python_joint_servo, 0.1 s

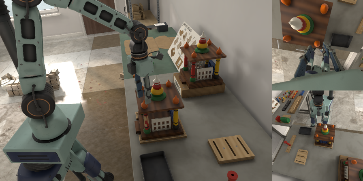R joints -26 9 -3 118 0 53 167, 389 156 250, 1 0 -100, 60 -80 0, 48. Torso joints 405. Base. Camera 471 -565 765, -13 82 -55, 99 9 -10
arm.servo_j([-0.457, 0.151, -0.048, 2.058, 0.006, 0.926, 2.907])
arm.gripper.move(0.048)
torso.move(0.405)
base.move(0.000, 0.000, 0.000)

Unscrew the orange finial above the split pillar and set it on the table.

arm.servo_j([-0.458, 0.159, -0.047, 2.061, 0.006, 0.915, 2.908])
